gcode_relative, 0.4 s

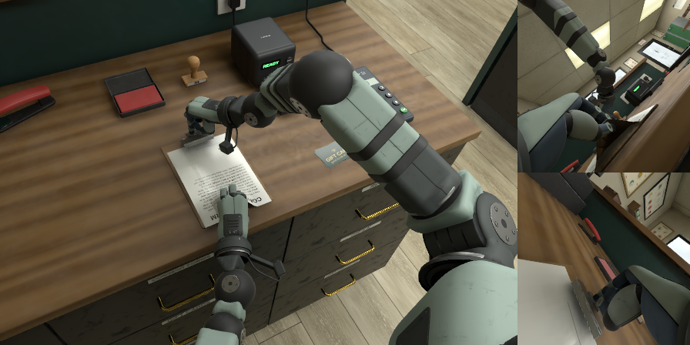R 599 -436 900, 36 -2 -93, 91 -22 36, 0, tips 18 37 68, 15 37 104, 5 37 62, -8 34 55. L 442 -291 912, 30 -78 -55, -22 50 -84, 0, tips 13 -35 104, 17 -43 106, 4 -42 104, -10 -41 102. Camera 296 184 1641, 13 -60 -79, -95 -30 6

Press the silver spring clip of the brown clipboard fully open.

T1 G91 G1 X-0.1 Y0.1 Z0.8
T1 M100 (index) -0.4 0.9 -0.3
T2 G91 G1 X4.2 Y-5.4 Z-0.6
